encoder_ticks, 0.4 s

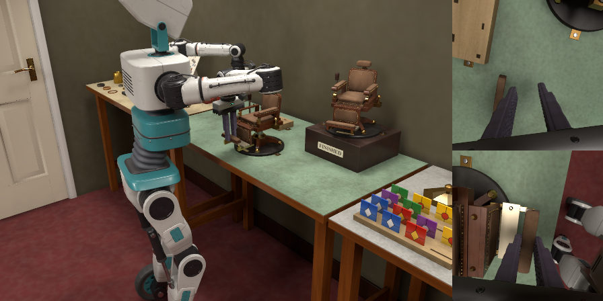R joints 96 25 -100 125 -92 80 -2, 321 -55 85, 5 2 -100, -98 -21 -5, 21. L joints 93 45 -91 93 92 -91 -7, 499 236 122, 1 0 -100, -82 -57 0, 37. Torso joints 387. Base. Camera -349 -1596 753, 35 85 -40, 92 -40 -4
3145,2337,912,3474,998,2960,2023,21,3107,2564,1014,3111,3095,1016,1971,37,387,0,0,2048

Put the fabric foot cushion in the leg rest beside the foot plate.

3146,2337,912,3474,999,2960,2022,0,3037,2594,1004,2981,3053,1077,1619,37,387,0,0,2048
